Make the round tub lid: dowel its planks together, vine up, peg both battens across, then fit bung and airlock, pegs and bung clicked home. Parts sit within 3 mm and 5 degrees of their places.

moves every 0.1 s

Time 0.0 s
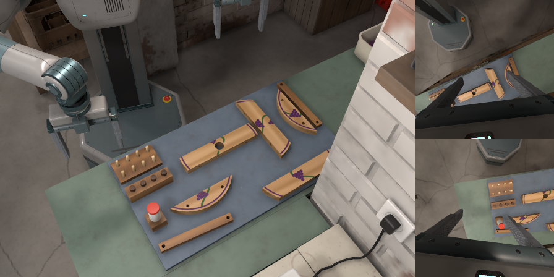C555 R426727401500600500597500523128e358672452 L526718506500600500597500523128e552642587

R499499501 L499499501
hold
L500500500499501500500
L501500497497502500500
L503502494495503500500e503505503
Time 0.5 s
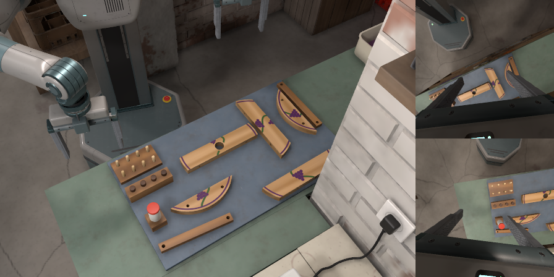C555 R426727401500600500597500523128e359672452 L526718506500600499597500522128e552643587

L505503491493505500500e504507505
L508504489491507500500e506510507
L509504485489509500500e508513510
L511505482486510500500e509516512
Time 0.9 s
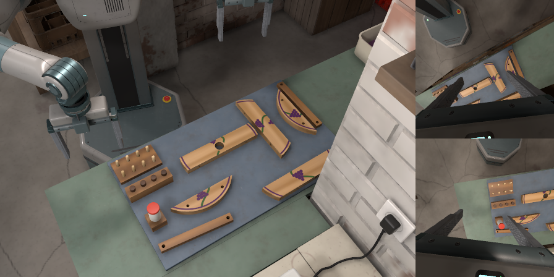C555 R426727401500600500597500523128e359672452 L529720502499600490599502515128e554646590

L512506479484512500500e510520513
L513505475482514499500e512524515
L513504472480516498500e513527515
R498499501 L512503469478517496500e514531515
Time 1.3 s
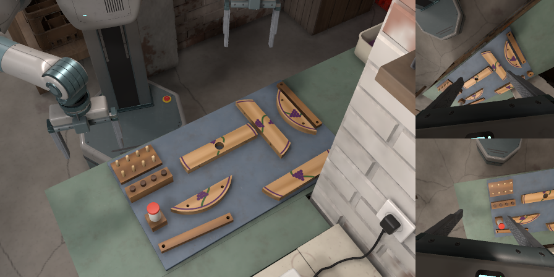C555 R426727401500600500597500523128e359672452 L533722494496596472600504500128e558653595

L511501467475519494500e514535515
L509499464473521493500e514539515
L505496462471523491500e514543513
L502493460469524489500e514546510
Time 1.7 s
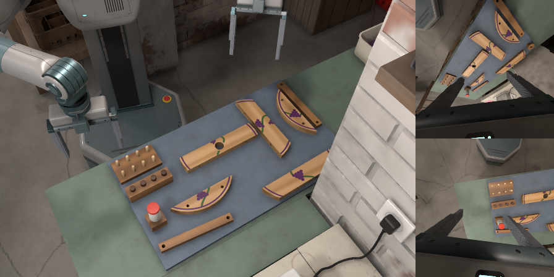C555 R426727401500600500597500523128e359672452 L537723482493584446597493476128e563666601

L497488459467525486500e514550507
L491483458465526483500e514554504
L485477458463526481500e513557499
L481470459460525478500
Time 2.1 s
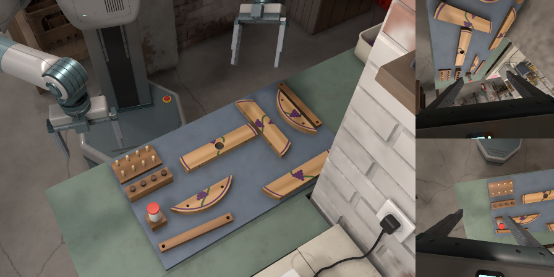C555 R426727401500600500597500523128e358672452 L535718468486560422583464457128e567682603

L478464462458523476500e509556491
L474459467457521474500e507552488
L470455473457519473500e506550485
L465453480457518472500e505546480
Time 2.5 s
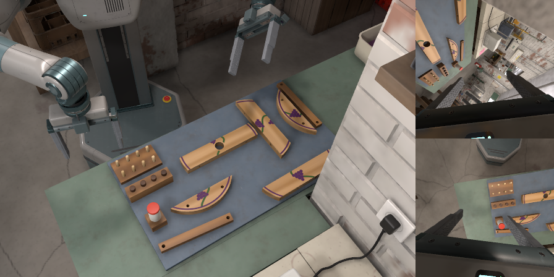C555 R426727401500600500597500523128e358672452 L528706456475524406556425466128e569698600

L458453488456517472500e503543476
L449453497456517471500
L440455506456518471500
L435456515457518472500
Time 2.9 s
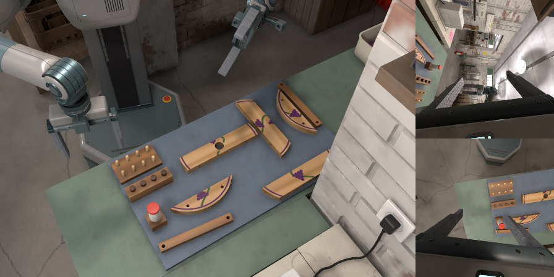C555 R426727401500600500597500523128e358672452 L513691453458488410523403502128e570711593

L433459523459519473500
L433464530461519474500
L433471536463519475500
L433480540464519474500
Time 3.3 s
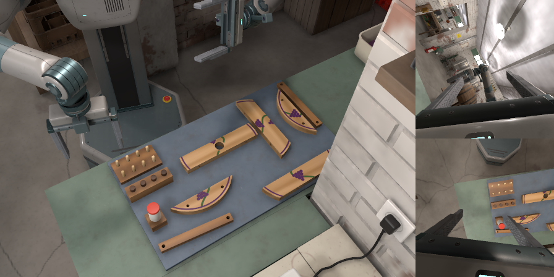C555 R426727401500600500597500523128e358672452 L492679461434468432499410544128e570716583

L434490544466520474500e499500468
L436500546467520473500e499497469
L440510547468521472500e499492469
L444521546469521471500e498492468
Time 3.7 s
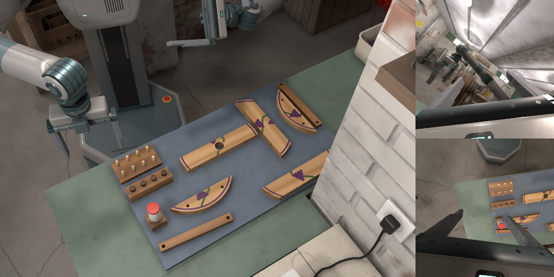C555 R426727401500600500597500523128e358672452 L471677475413470462489436576128e570716573

L450530544470522469500e497490465
L457539541471522468500e497487467
L466545538473521468500e495483467
L475551533474521468500e496481470
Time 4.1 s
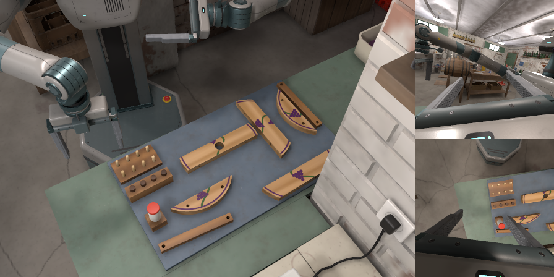C555 R426726401500600500597500523128e358672452 L456689489401495491493469595128e569712563

L484555529476520467500e495480471
L493556523478519466500e495477473
L502556517479518466500e495476473
L511554511481518466500e494474476
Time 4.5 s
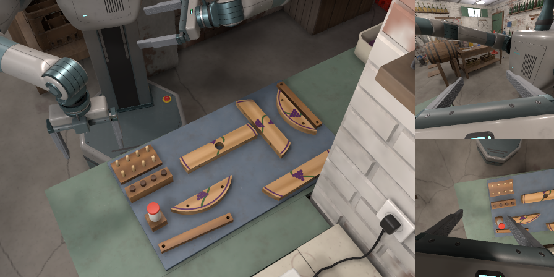C555 R426726401500600500597500523128e359672452 L452707497406532509508495600128e568705555

L519551506482517467500e493474477
L526547501484515467500e493473480
L531541497485513468500e493473483
L535535493486512468500e493473484
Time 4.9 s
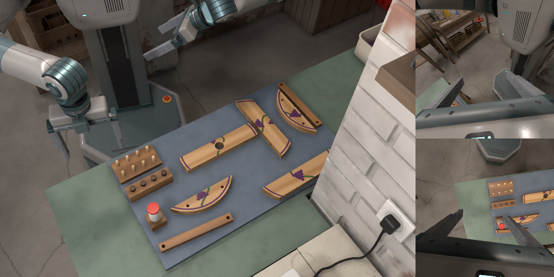C555 R426727401500600500597500523128e358672452 L460723498426566515527508596128e566696549

L538529490487511469500e492474484
L540523488489509471500e492473487
L541518487490508472500e493476489
L541512487491507474500e493477491
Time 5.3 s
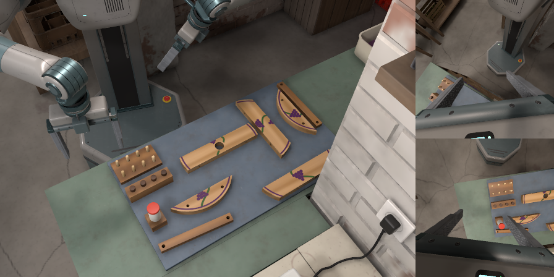C555 R426727401500600500597500523128e358672452 L473732494453588512540509591128e564688545

L539507488492506476500e492478491
L537503488493505478500e493479493
L534500489494504479500e493482492
L531498490494503481500e494484494
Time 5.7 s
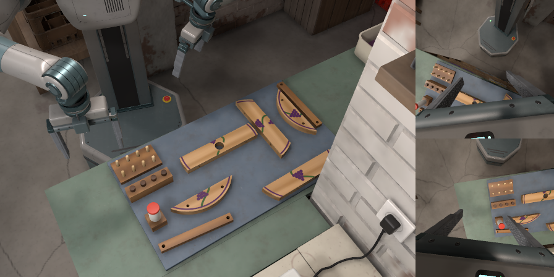C555 R426727401500600500597500523128e359672452 L486734490478597506548505588128e562681544

L527496491495502484500e494485495
L523495492496502486500
L519495494497501489500
L514495495498501491500
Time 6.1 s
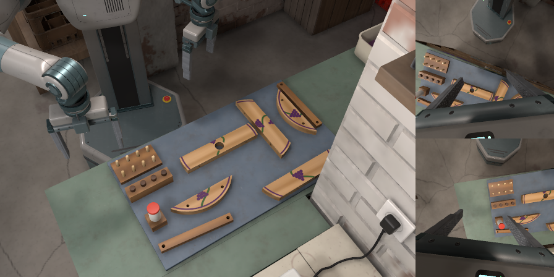C555 R426727401500600500597500523128e358672452 L495733487494600502551501586128e560676543

L510496497498500494500
L505497498
L502498500499500498500
hold
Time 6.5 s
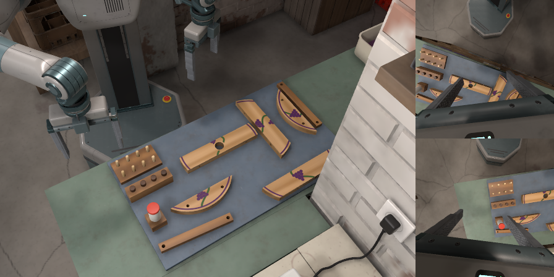C555 R426727401500600500597500523128e358672452 L498733486499600500551500586128e560676543

hold
hold
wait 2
L498498502
L497498502
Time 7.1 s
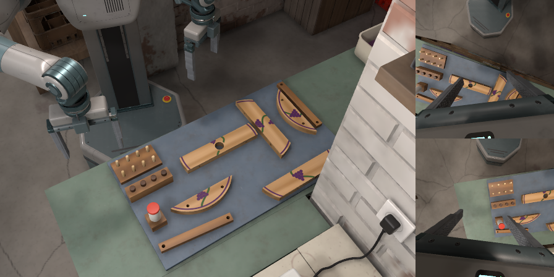C555 R426727401500600500597500523128e358672452 L498733486500600500551500586128e560675543

hold
hold
hold
hold
B503504506
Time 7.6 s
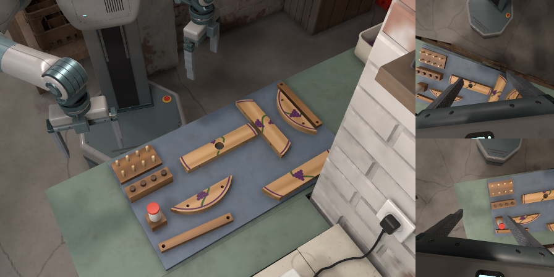C555 R426727401500600500597500523128e358672452 L497732486500600500551500586128e560675542

B510512519
B518522534
B525531547
B530538558
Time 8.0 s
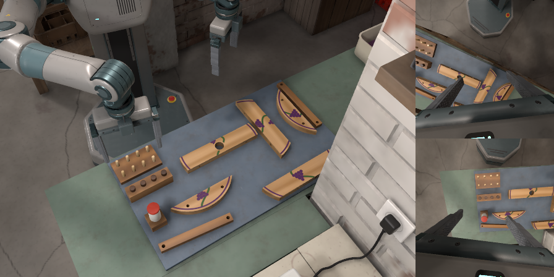C555 R459727399500600500594500534128e381672444 L520732492500600500541500591128e573675553

B533543567
B534546571
B534546571
B533544568
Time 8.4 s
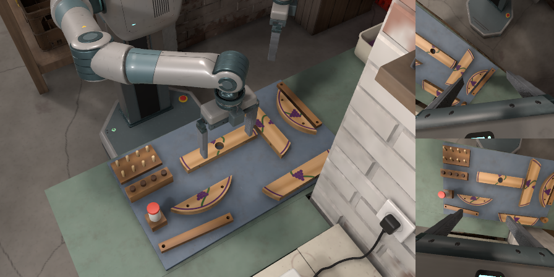C555 R520727407500600500585500553128e433672434 L560733510500600500521500598128e598675580

B530539561
B525533550
B519524538
B512514523
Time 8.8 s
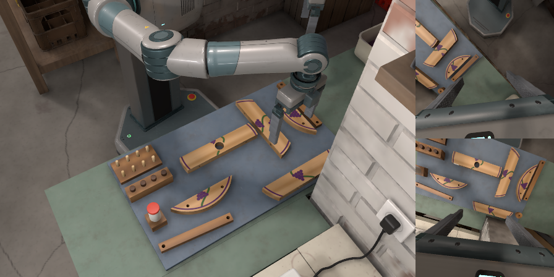C555 R560727420499600500576501564128e473672433 L585733527499600500507500600128e614675604

hold
hold
L497498499
hold
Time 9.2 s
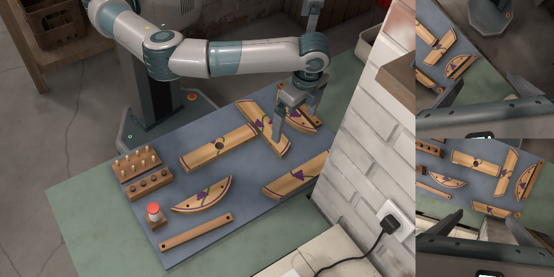C555 R559726419500600500576500565128e476672433 L584732527500600500506500600128e615675606

hold
hold
hold
hold
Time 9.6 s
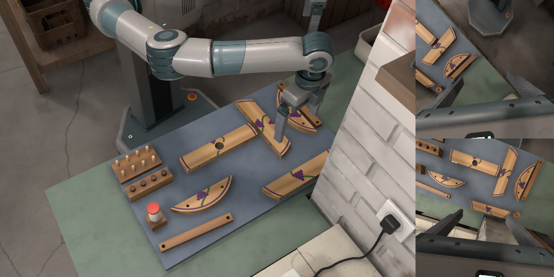C555 R560727420500600500576500565128e477672434 L585733527500600500506500600128e615675606

R480503501500505500500 L487506488500498500500
R463508502500510500500 L476514476500495500496
R442514503500516500500 L463524461500492500500
R427518503500519499500 L453529450500489500493e496497431
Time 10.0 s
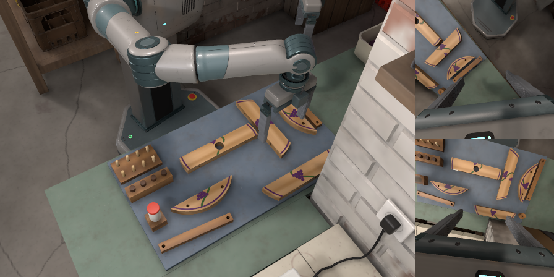C555 R549730420500600499583501555128e467672428 L578738519500600500500500600117e615675597

R418520504501522500500 L448533444500488500500e492498422
R415520505501523500500 L446534443500488500494
R415520506501523500500 L446534443499488500500
R415521506501523500500e419511484 L445535443499487500493
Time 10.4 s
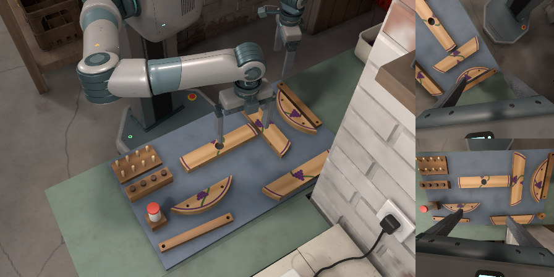C555 R522737421501600499595500533128e440674418 L561749500500600501486499599104e612675571

R415521506501523501500e420510490 L445535442499487500500
R415521506501523501500e420512495 L445535442499487500494
R414521506501523501500e420514500 L446535442499488500500
R415521506501523500500 L447535442499488500493
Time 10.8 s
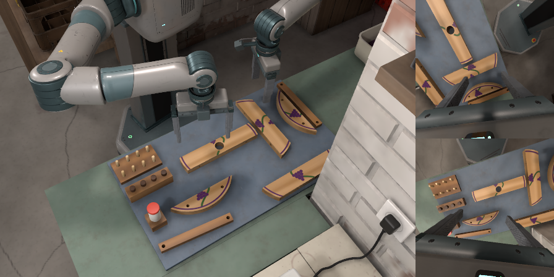C555 R494744423501600499600499507128e412678416 L543761481500600501472499596091e602679544

R415521506501524500500 L447534444499488500500
R416521506501524501500 L449533445499488500494
R418520506501523501500 L453531449498489500500e455521446
R421519506501522501500 L457529453498490500495
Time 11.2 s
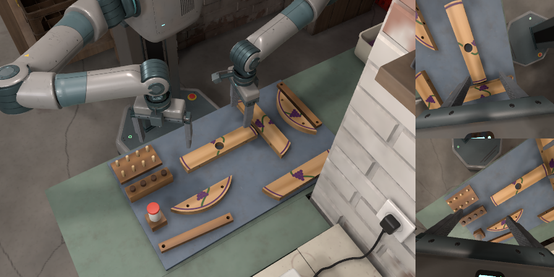C555 R467751424501600500598499480128e384685420 L526772463500600501460499592080e587686523

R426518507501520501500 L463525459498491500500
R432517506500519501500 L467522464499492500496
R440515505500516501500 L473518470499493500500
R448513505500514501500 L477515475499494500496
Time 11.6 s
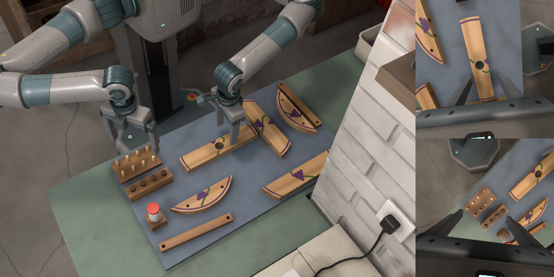C555 R444757425501600500592499460128e362694430 L515779451500600501452499588072e574692511

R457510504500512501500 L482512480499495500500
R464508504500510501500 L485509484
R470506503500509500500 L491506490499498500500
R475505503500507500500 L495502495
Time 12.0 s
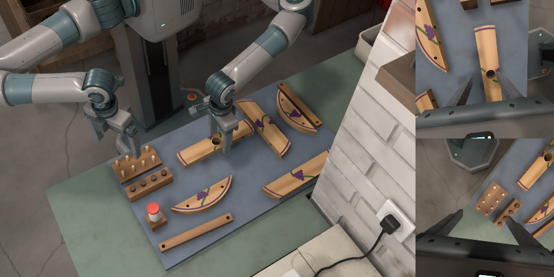C555 R432760426501600500586499450128e350699439 L511783446501600501448500586072e567695506

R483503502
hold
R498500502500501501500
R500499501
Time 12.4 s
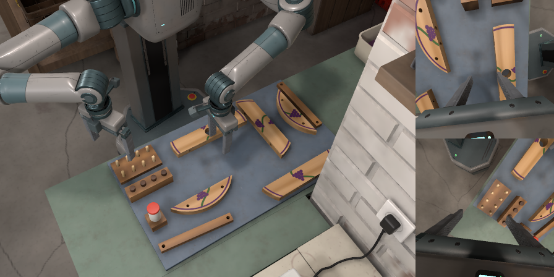C555 R429761426500600500585500447128e346701442 L510783445501600500448500586072e567696506

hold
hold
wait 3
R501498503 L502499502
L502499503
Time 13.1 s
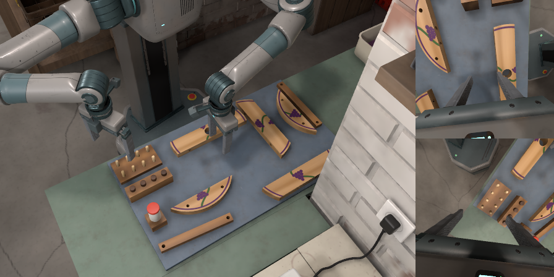C555 R429761426500600500585500447128e346701442 L510783445501600500448500586072e567696506

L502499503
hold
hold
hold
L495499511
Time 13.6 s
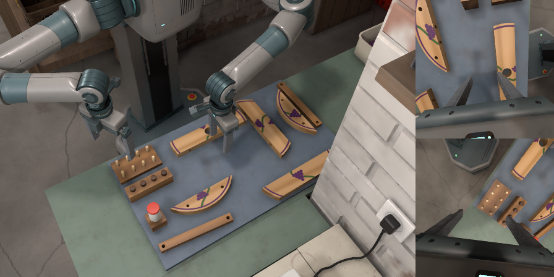C555 R429760427500600500585500447128e346701442 L511783446501600500448500586072e567695506

L489499521
L484499530
L482498532
L484498530
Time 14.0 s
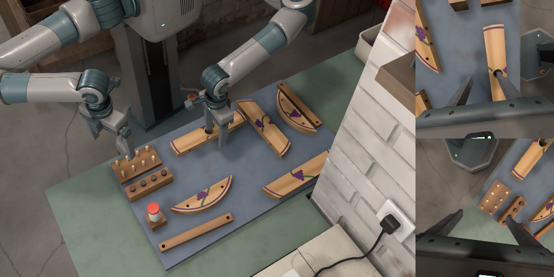C555 R429760427500600500585500447128e346701442 L507783453501600500448500586072e569694507

L486499525500501501500
L489499520
L492499515
L495499510
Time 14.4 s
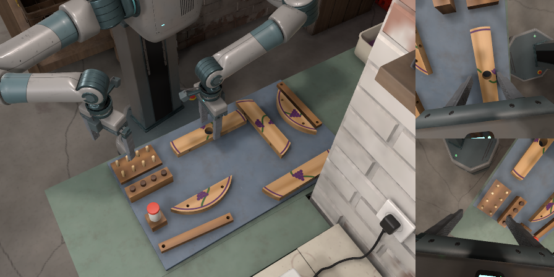C555 R429760427500600500585500447128e346701442 L503783460500600500449500586072e570693508

hold
hold
hold
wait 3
L500511501
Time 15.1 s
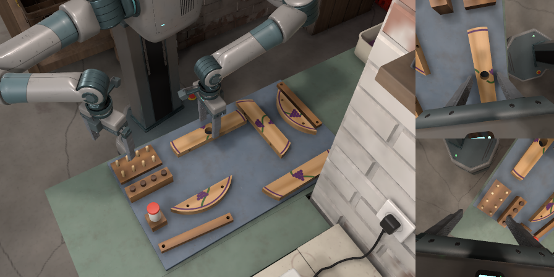C555 R429760427500600500585500447128e346701442 L502783461500600500449500586072e570693508

L500522501
L500526501e496516496
L500522501e495511496
L500512501e496507497
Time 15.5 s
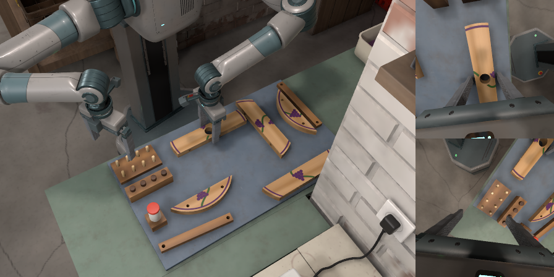C555 R429760426500600500585500447128e346701442 L502790461500600500449500586072e569697507

hold
L500501501
hold
L500500501500500500472
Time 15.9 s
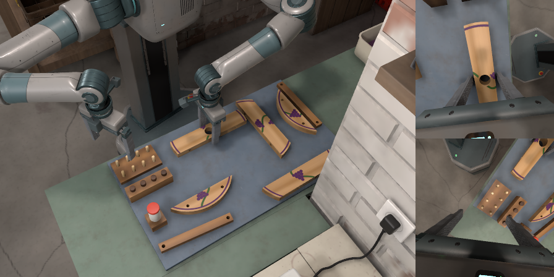C555 R429760427500600500585500447128e346701442 L502791461500600500449500586072e569698507

hold
L500499502
hold
L500497502
L500486501
L500474502
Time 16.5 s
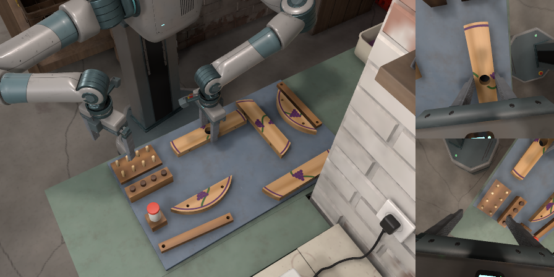C555 R429760426500600500585500447128e346701442 L502791461500600500449500586055e569698507

L497464503
R500498502 L493463507
L487474512
L481489517
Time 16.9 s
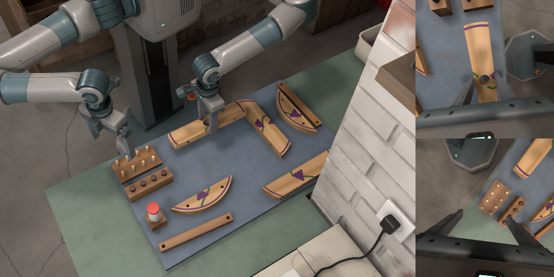C555 R429760427500600500585500447128e346701442 L500780463500600500449500586055e569691508

L477504519
L478514519500499500500
L482520516
L488521512
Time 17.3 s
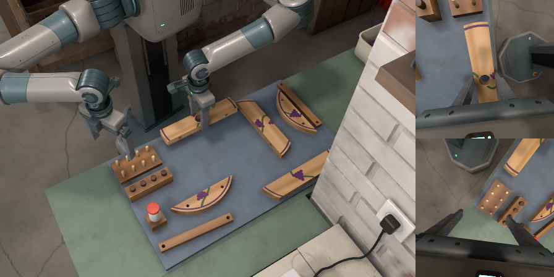C555 R429760427500600500585500447128e346701442 L493783468500600500448500586055e566693505

L493518507
L497514504
hold
hold
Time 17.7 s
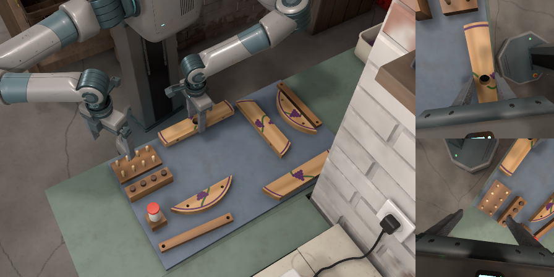C555 R429760427500600500585500447128e346701442 L491789470500600500448500586055e565696504

hold
L500499501
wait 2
R515504495500503500500 L500503502
R532509488500506500494 L500506502500501499500
